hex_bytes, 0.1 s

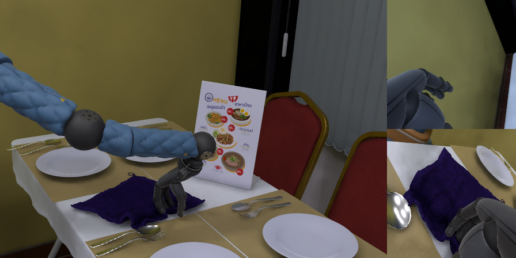R -25 690 1223, 13 99 -4, -82 13 55, 36, tips 17 21 123, 26 72 124, 6 74 124, -15 71 121. L -629 136 1632, 0 100 0, -18 0 -98, 96, tips 17 13 122, 29 -106 123, 6 -107 125, -18 -107 121. Camera 712, 2 35 94, 100 -5 0

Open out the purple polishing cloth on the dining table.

8008008008008008008E7800800800800800800800800800800800800800800800800800800000800800800800800800800800800800800800
